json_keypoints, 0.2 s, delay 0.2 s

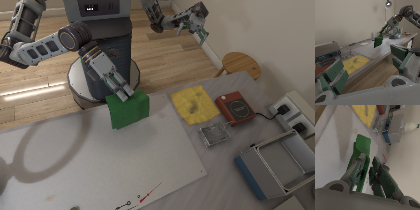R 717 -51 167, 65 47 -60, 65 6 75, 20. L 470 360 153, 76 -65 -7, -63 -76 15, 112. Camera 1093 -166 691, -46 33 -82, 38 91 15
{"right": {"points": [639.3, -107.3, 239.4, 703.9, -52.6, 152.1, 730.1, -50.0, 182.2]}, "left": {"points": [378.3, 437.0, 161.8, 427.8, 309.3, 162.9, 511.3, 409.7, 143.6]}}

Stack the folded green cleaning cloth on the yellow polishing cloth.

{"right": {"points": [658.6, -10.0, 243.9, 731.7, 44.3, 165.1, 744.6, 45.4, 180.4]}, "left": {"points": [378.2, 437.3, 161.8, 427.6, 309.5, 162.9, 511.2, 409.9, 143.8]}}
